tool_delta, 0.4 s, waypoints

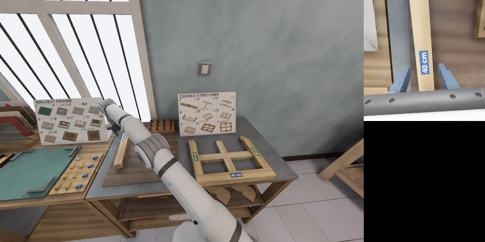R -377 525 571, -3 98 18, 98 0 18, 55. Base. Camera 618, 0 60 80, 100 0 0

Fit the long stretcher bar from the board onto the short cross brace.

R490500545500501500500 B500500500
